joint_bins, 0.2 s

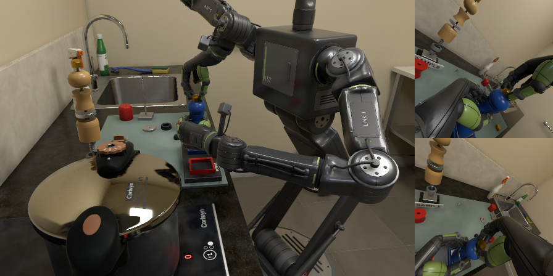R joints 127 -1 -104 97 107 -107 150, 392 3 198, 2 -3 -100, 48 -88 3, 16, tips 15 29 124, 24 61 125, 5 61 125, -10 43 56, -22 42 51. L joints 46 49 -61 107 144 -34 5, 398 16 129, -51 -86 -8, -86 51 0, 25, tips 15 -26 124, 21 -67 125, 4 -66 125, -13 -70 122, -28 -83 110. Torso joints 430. Base. Camera 747 791 487, -40 -80 -44, -89 45 0

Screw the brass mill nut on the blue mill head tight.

137 147 129 162 99 162 71 56 127 123 129 129 132 129 128 132 128 128 128 128 128 128 128 129 128 128 128 128 128 129 27 128 128 128 128 128 128 128 128 128 128 128 128 128 128 128 127 128 128 128
